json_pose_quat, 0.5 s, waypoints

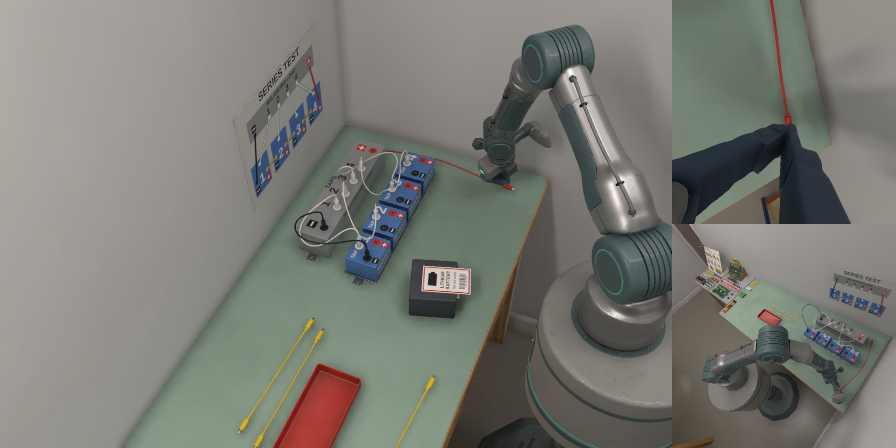R 451 -432 63, 2 -37 -93, -44 -84 32, 0. Camera -12 893 1447, 41 -52 -75, -83 -56 -7
{"arm": {"position": [0.451, -0.432, 0.063], "rotation": [0.182, 0.956, -0.222, 0.053], "gripper": 0.000}}

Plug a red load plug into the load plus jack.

{"arm": {"position": [0.451, -0.444, 0.067], "rotation": [0.151, 0.813, -0.555, 0.094]}}
